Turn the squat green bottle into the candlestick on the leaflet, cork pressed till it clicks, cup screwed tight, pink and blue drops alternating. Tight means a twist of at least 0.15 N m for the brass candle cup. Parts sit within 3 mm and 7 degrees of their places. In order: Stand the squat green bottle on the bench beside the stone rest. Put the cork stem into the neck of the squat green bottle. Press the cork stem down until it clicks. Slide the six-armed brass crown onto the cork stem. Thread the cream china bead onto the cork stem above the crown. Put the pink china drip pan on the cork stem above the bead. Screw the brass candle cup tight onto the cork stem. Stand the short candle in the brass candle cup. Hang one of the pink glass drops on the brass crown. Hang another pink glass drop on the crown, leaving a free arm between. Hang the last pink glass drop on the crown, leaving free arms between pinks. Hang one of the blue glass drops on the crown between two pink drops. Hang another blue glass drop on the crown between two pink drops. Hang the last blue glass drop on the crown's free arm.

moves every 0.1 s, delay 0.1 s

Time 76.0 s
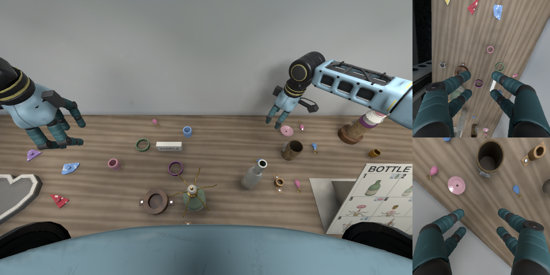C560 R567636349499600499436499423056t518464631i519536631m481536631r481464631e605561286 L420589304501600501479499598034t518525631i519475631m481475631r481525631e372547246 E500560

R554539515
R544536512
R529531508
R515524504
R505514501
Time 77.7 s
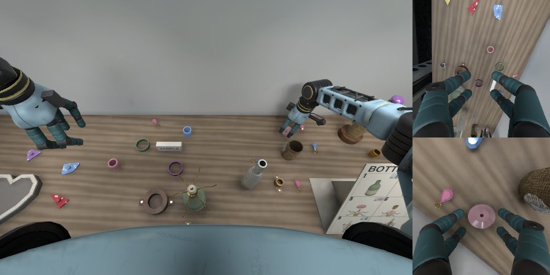C560 R590662355500600500436499423056t518464631i519536631m481536631r481464631e599572288 L420589304501600501479500598034t518525631i519475631m481475631r481525631e371547246 E500560

R500508498
hold
R500500499
Rt500506500i500494500m500494500r500506500
Rt500502500i500497500m500497500r500503500
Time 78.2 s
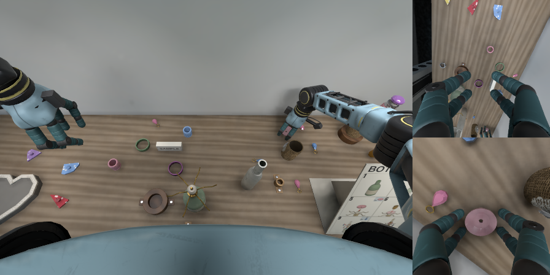C560 R590668355500600500436500423056t518464631i519536631m481536631r481464631e597575288 L420589304501600501479500598034t519525631i519475631m481475631r481525631e371547245 E500560

Rt500506499i500491499m500491499r500509499
Rt500510498i500485497m500485497r500515497
Rt500512498i500482496m500482496r500518496
Rt500511498i500484496m500484496r500516496
R500498499t500510498i500484496r500516496
R500492499
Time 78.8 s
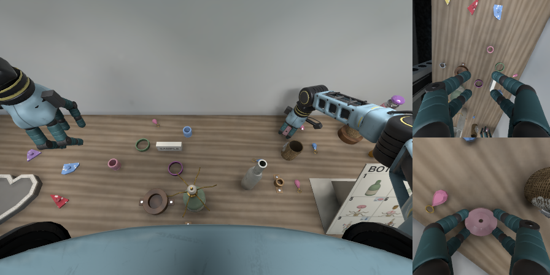C560 R590668355500600500436500423038t519472630i519527630m481526630r481473630e597575288 L420589304501600501479500598034t519525631i519475631m481475631r481525631e371547245 E500560

R500485499
R501478499m500485496
R500476499
R500479499
R500486499
